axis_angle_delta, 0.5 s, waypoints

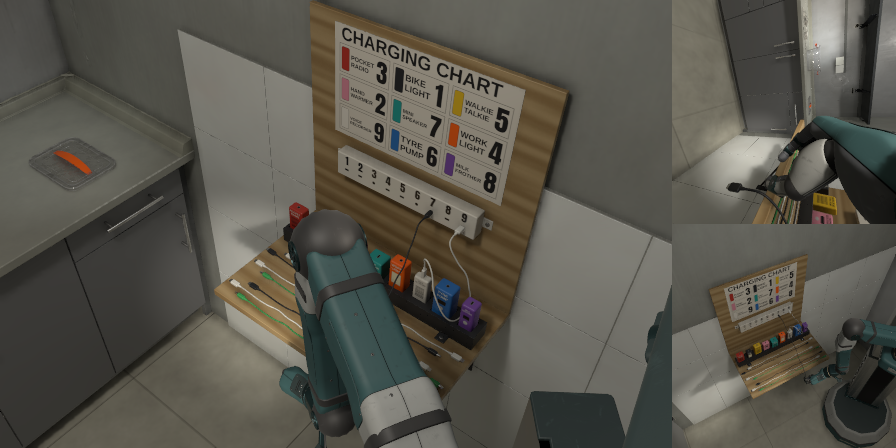R 237 -434 866, -25 -59 -76, 89 -45 6, 14, tips 16 26 125, 15 68 125, 7 44 74. Base. Camera 150 328 1989, 4 -74 -67, -100 -5 0

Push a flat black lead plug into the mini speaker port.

position: -1.6 0.0 -6.3; rotation: -0.81 0.49 0.32 5.8; gripper: 1.4; thumb: 0.0 -0.1 0.0; index: 0.0 0.0 0.0; middle: 0.0 0.0 0.0
base: 0.0 0.0 0.0
